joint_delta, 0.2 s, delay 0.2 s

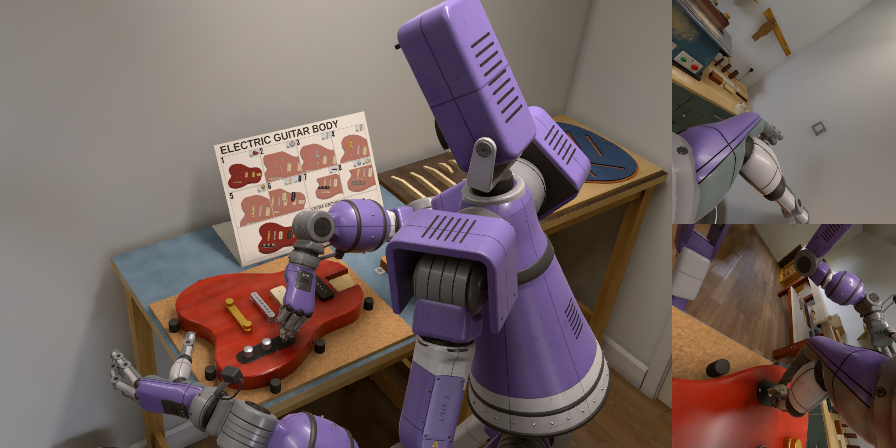R joints 54 18 -53 99 71 -71 -80, 393 89 86, 31 29 -91, -60 80 5, 4, tips 16 32 124, 16 58 126, 6 44 63, -10 43 56. L joints 6 26 48 115 83 -51 54, 430 432 309, 72 -70 0, -69 -71 12, 96, tips 15 12 123, 21 -106 124, 4 -106 125, -13 -107 122. Torso joints 491. Base. Camera -190 1085 1181, 35 -73 -58, -88 -47 5

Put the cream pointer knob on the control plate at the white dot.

R495499498492498507491496t501517494i503482494m500500500r500500500 B500500500
